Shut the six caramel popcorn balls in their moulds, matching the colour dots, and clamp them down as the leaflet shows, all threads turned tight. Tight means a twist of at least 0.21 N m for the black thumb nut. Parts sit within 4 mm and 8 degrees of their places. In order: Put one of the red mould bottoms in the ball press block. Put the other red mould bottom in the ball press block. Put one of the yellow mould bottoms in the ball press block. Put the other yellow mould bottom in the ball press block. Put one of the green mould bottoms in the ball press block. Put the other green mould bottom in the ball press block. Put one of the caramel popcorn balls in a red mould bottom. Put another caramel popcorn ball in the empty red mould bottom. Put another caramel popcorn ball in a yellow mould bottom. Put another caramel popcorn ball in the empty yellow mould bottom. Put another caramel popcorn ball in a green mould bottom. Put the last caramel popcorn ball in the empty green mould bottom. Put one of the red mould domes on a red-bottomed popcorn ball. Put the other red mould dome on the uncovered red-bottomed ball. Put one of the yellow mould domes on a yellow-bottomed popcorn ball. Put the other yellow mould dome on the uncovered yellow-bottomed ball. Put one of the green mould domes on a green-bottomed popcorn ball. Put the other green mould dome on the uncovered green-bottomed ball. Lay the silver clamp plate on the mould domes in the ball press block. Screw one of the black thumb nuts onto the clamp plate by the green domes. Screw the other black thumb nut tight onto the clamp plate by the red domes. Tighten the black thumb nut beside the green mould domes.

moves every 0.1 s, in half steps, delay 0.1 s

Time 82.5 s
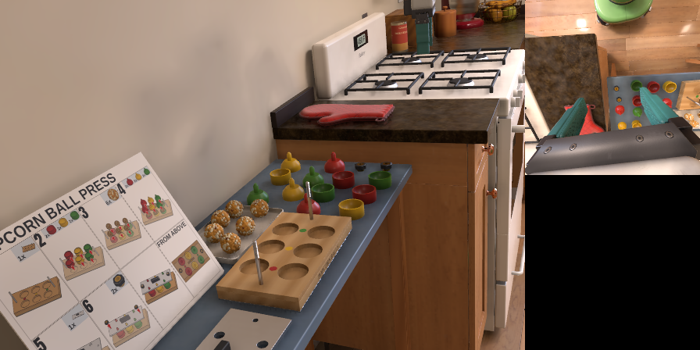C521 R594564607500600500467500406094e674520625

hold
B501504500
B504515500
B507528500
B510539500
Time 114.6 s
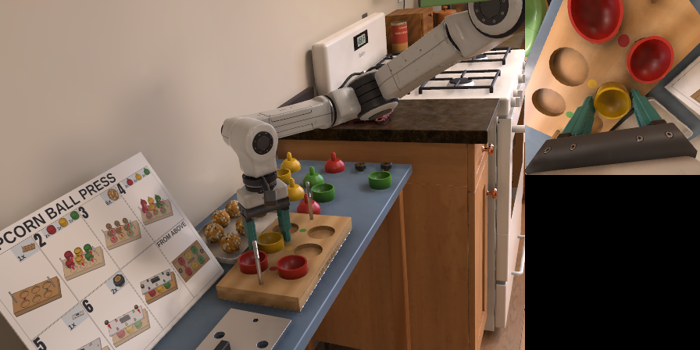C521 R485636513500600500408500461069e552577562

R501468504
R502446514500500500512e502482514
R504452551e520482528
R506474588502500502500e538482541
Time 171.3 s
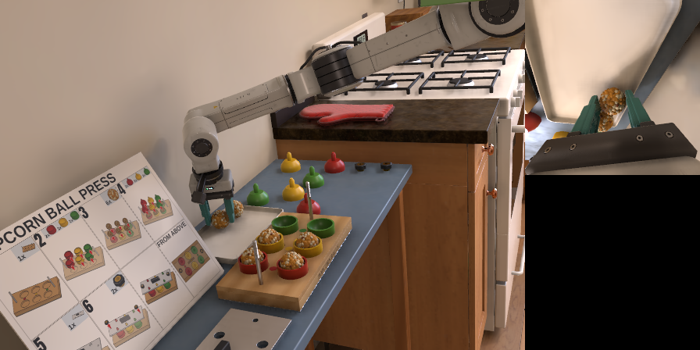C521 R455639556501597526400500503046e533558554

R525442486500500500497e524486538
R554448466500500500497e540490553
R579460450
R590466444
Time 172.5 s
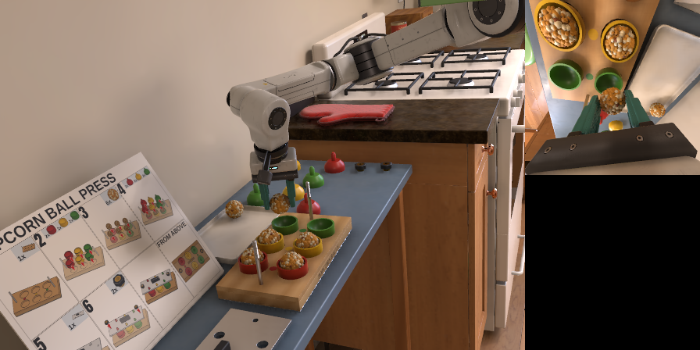C521 R493623531500596527400500503045e553559573

R502502498498500500497
hold
hold
hold
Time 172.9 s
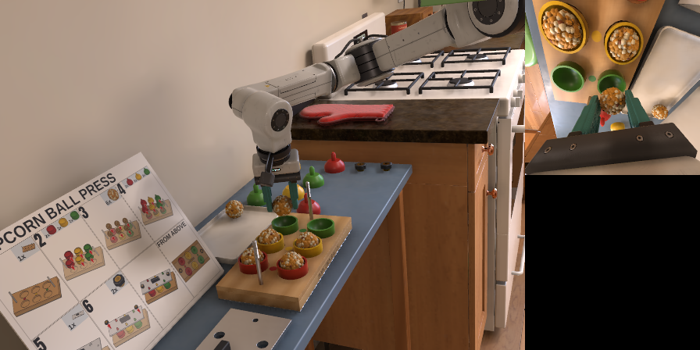C521 R494624531501597526400500504045e553560573

R500510498
R499522496500498500500
R498528498
R500526500
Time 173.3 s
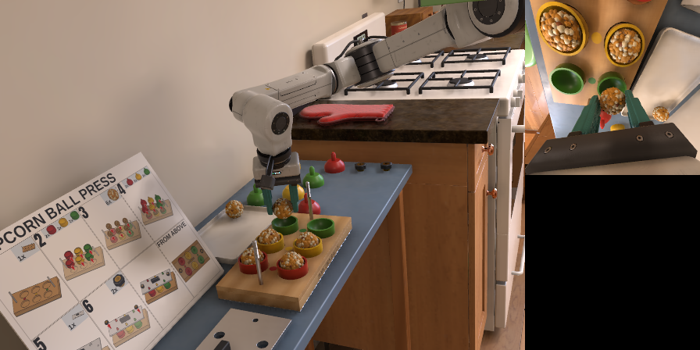C521 R494626530501597526400500503045e553561572

R500520500
R500514500502500500511
R500508500
R502504500500500500500
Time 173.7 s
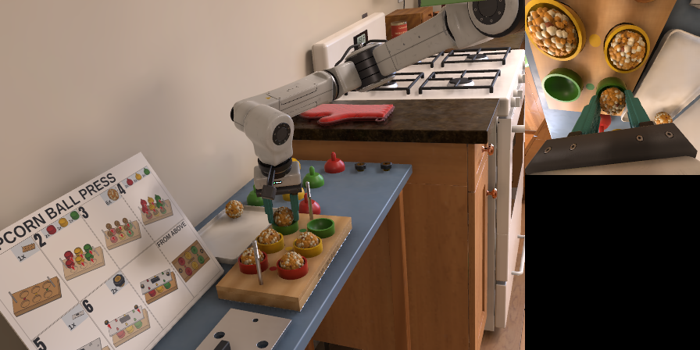C521 R494631530501597526400500503045e553563571

R502500500
hold
hold
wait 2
R495470503500500500506
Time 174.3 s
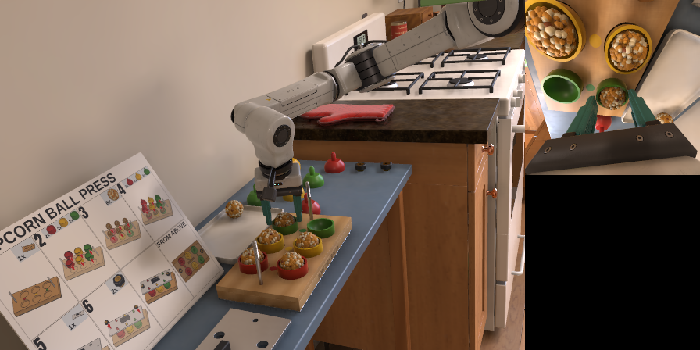C521 R494631530501597526400500503056e553563571

R490444513498500500500e498476510
R467458539492500501500e506480513
R444490568486500500500e510490512
R432508584484500499500e507496507
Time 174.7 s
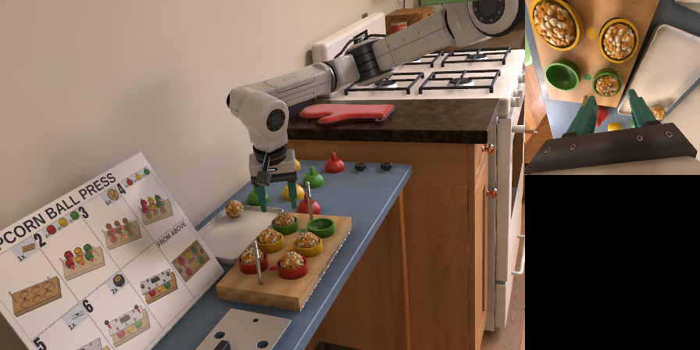C521 R491624534501597524400500503059e554559573

R432512584482500501500
R432514584482500501500
R432514584482500501500
R435514578484500501500
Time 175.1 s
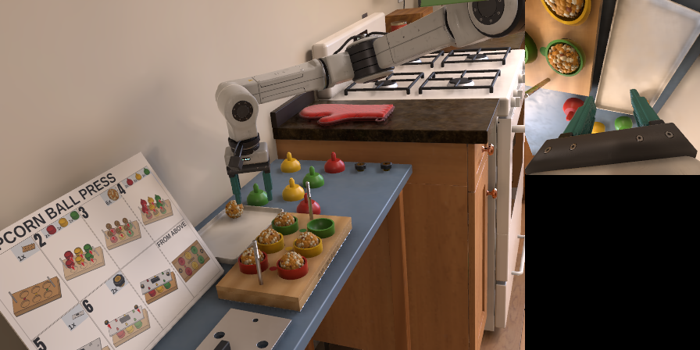C521 R476626552501599511400501503062e553559573

R442512570486500502500
R460508548491500503500
R477506527
R490502511
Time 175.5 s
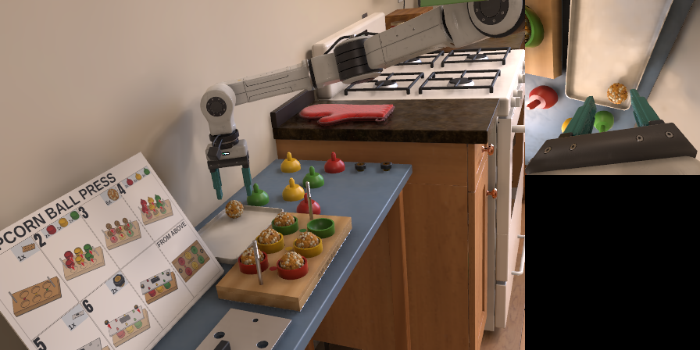C521 R464629567501600500400501503062e546557568

hold
hold
R500500500
hold
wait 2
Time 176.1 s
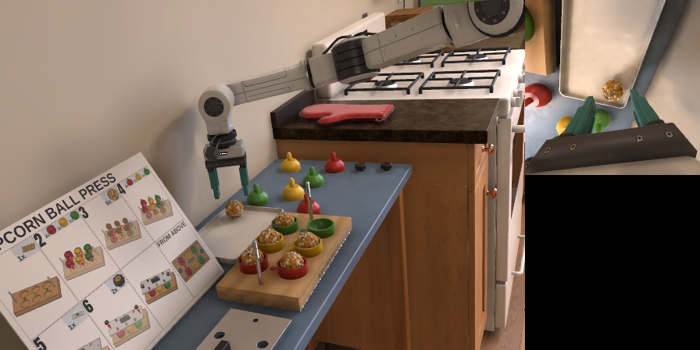C521 R463629568500600500400500503062e545557568

R500516500500500500497
R498532500
R500540500
R500536500
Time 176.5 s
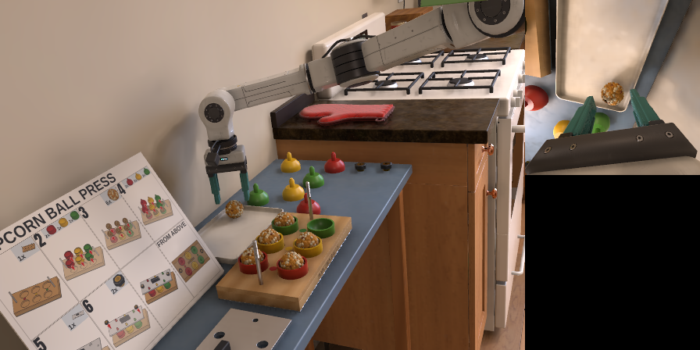C521 R463634568500600500400500503062e544558566

R500528500
R500518500500500500497
hold
R500502500500500500497
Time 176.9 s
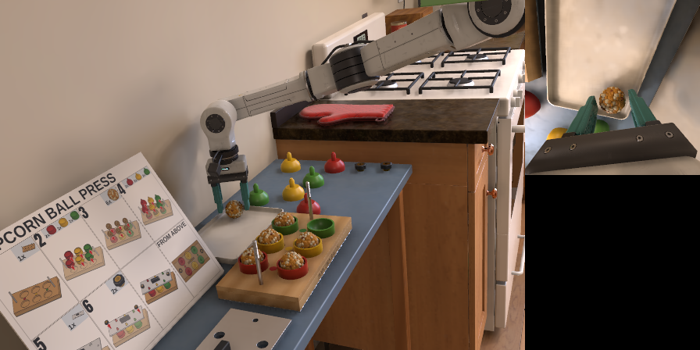C521 R463639568500600500400500503056e543561564

hold
R500500498500500500497
hold
R500498500500500500497
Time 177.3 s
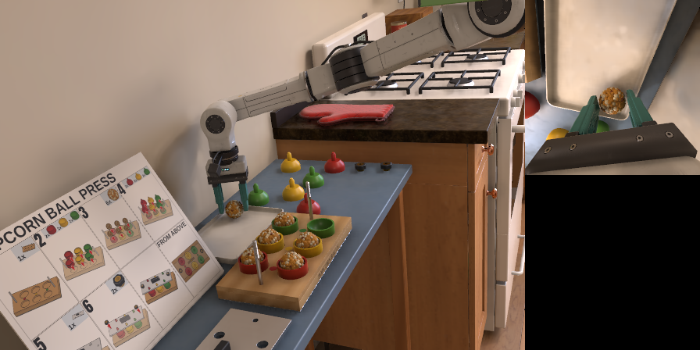C521 R463639568500600500400500503050e543561564

hold
R500498500500500500497
R502484500
R502458498500500500497
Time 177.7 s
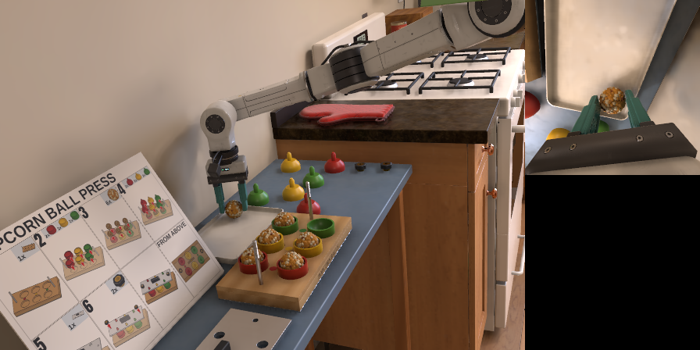C521 R463639568500600500400500503046e543561564

R510434491500502500497
R521418481500500500497e529478535
R538420466500500500497
R555436450
